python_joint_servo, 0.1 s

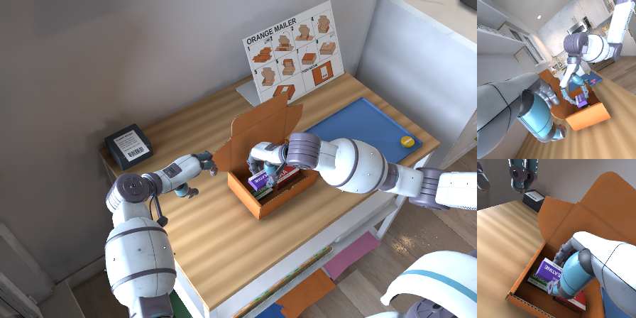R joints 49 15 -46 109 7 -94 47, 669 36 904, 1 1 -100, 100 2 1, 39, tips 22 25 153, 30 85 155, 6 85 155. L joints 57 50 -36 87 120 -68 -71, 706 233 1003, 8 -49 -87, -12 86 -50, 55, tips 21 -21 153, 30 -95 155, 6 -96 154. Torso joints 518. Base. Camera 102 578 1996, 48 -38 -79, -61 -80 1
right.servo_j([0.862, 0.269, -0.796, 1.907, 0.128, -1.634, 0.824])
right.gripper.move(0.039)
right.move_thumb(0.022, 0.025, 0.153)
right.move_index(0.030, 0.085, 0.155)
right.move_middle(0.006, 0.085, 0.155)
left.servo_j([0.996, 0.872, -0.634, 1.513, 2.100, -1.183, -1.238])
left.gripper.move(0.055)
left.move_thumb(0.021, -0.021, 0.153)
left.move_index(0.030, -0.095, 0.155)
left.move_middle(0.006, -0.096, 0.154)
torso.move(0.518)
base.move(0.000, 0.000, 0.000)

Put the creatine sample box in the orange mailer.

right.servo_j([0.834, 0.256, -0.817, 1.849, 0.080, -1.579, 0.847])
right.gripper.move(0.024)
right.move_thumb(0.024, 0.046, 0.149)
right.move_index(0.030, 0.072, 0.152)
right.move_middle(0.007, 0.078, 0.152)
left.servo_j([0.996, 0.872, -0.634, 1.515, 2.099, -1.181, -1.236])
left.move_thumb(0.021, -0.020, 0.153)
left.move_index(0.030, -0.096, 0.155)
left.move_middle(0.006, -0.096, 0.155)
